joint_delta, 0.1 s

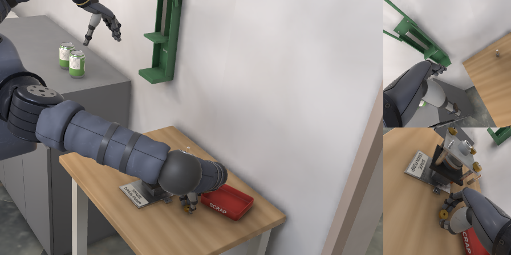R joints 75 58 -109 85 128 -34 -74, 519 -277 22, 5 1 -100, 32 95 2, 25, tips 15 26 124, 24 66 125, 6 66 125, -10 43 56, -22 42 51. L joints 100 51 -69 122 76 -98 67, 479 181 402, 0 0 -100, -100 0 0, 96, tips 15 12 123, 21 -106 124, 4 -106 125, -13 -107 122, -28 -104 102. Torso joints 787. Camera -303 -1082 958, 61 62 -50, 76 -64 12

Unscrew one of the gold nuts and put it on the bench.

R600533408587425589699507t500496500i500504500m500505500r500498506l501497503 L499502500501500501500500
